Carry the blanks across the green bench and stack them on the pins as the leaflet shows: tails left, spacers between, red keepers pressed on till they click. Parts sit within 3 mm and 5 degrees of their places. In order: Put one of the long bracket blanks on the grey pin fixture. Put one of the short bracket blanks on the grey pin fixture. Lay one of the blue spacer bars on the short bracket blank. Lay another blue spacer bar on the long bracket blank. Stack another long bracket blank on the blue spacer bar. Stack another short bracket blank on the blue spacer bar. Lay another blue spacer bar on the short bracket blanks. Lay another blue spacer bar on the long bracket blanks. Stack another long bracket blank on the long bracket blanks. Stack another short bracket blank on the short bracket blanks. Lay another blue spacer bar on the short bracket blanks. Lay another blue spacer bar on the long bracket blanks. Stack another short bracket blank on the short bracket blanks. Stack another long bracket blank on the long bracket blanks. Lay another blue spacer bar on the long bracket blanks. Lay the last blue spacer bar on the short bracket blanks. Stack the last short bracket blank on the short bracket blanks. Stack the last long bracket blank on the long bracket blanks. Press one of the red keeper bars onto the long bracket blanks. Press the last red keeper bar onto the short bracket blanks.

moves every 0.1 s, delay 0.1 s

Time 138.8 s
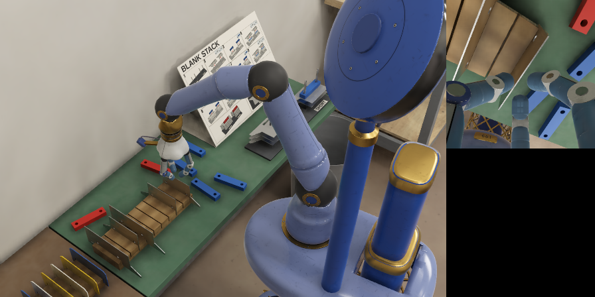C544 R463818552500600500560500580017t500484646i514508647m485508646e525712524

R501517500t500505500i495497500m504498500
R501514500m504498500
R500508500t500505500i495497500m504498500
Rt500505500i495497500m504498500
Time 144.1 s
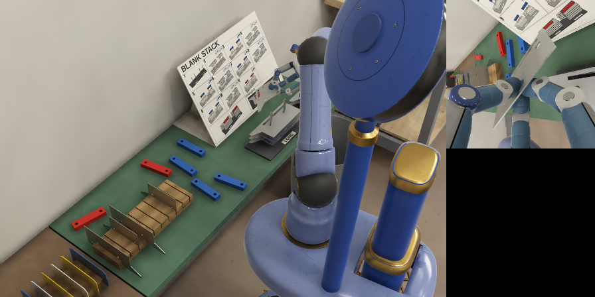C544 R541793622416553490554583487000t500492645i504504646m495504645e560723565

R537507532506516510500
R537507532507517510500
R537507531507517509500
R537507531507517508500
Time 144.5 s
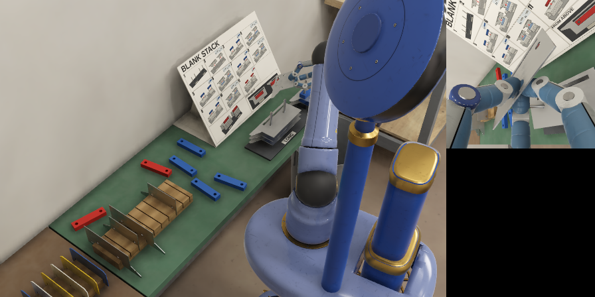C544 R557796637409539515537591484000t500492645i504504646m494504645e571731572

R536508532507517508500
R536509531508517507500
R533514529508517506500
R528519525508517505500
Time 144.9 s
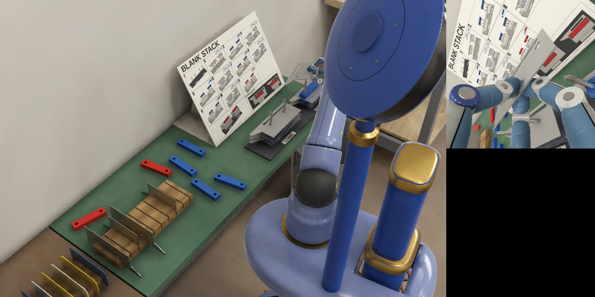C544 R574799651412526540523597487000t500492645i504504646m494504645e582740577

R516522516507514504500
R506520506505509503500
R500513501502505501500
hold
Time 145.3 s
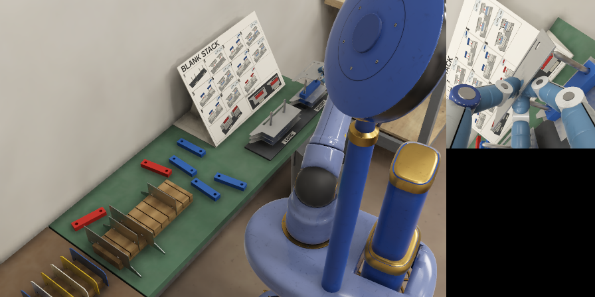C544 R583807659420516558514599493000t500492645i504504646m494504645e587746579

hold
hold
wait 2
R499499500
R498498500
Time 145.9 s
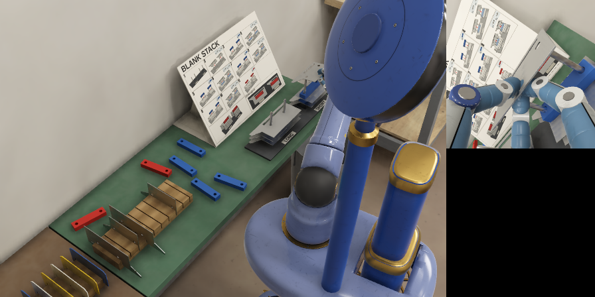C544 R582808659421516560514599493000t500492645i504504646m494504645e587746579

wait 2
R500500500
hold
R500503500500500501500
R501509501501499501500
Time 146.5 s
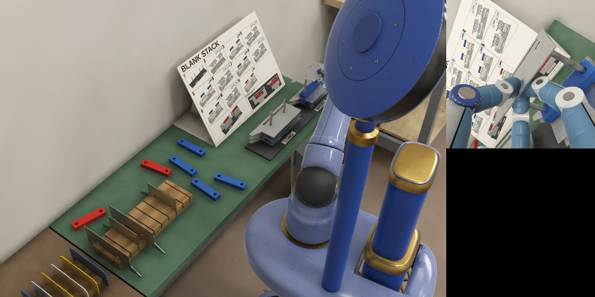C544 R582808659421516560514599493000t500492645i504504646m494504645e587746579

R501513501
R500514500
R500518499
R500527500
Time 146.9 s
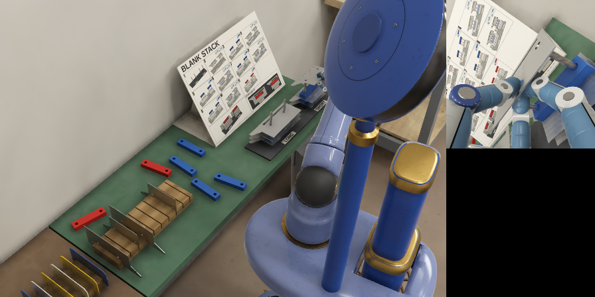C544 R582813659421514559513599494000t500492645i504504646m494504645e588750581

R500528500
R500523499e501516507
R500514499
hold
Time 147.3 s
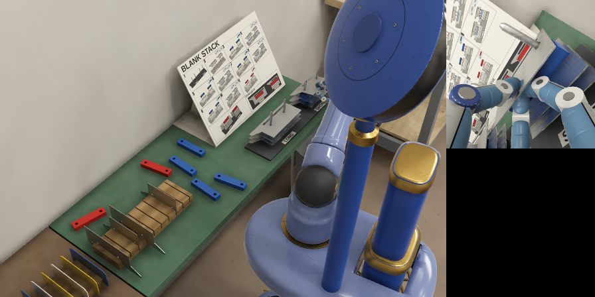C544 R582824659421514559513599494000t500492645i504504646m494504645e590758584

hold
hold
hold
R500501500t500514492i482489487m517490488
Rt500499500i499500500m501500500
